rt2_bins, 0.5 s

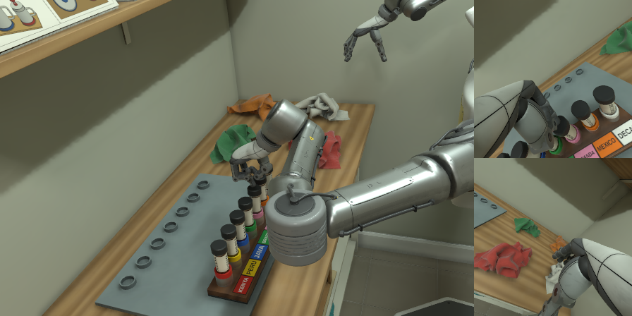R 470 -401 1102, 0 0 -100, 100 0 0, 104, tips 9 -10 133, 25 112 135, 7 113 135, -11 113 131. L 591 235 960, 2 0 -100, -99 -15 -2, 0, tips 22 -48 87, 19 -47 133, 7 -47 81, -11 -43 71. Base. Camera 64 1085 1602, 48 -73 -49, -86 -49 -12

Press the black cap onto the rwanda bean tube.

0 129 129 128 128 128 128 0 128 128 128 128 128 128 128 128 128 128 128 128 129 122 146 128 128 128 255 128 128 128 127 126 129 128 128 128 128 128 128 128 128 128
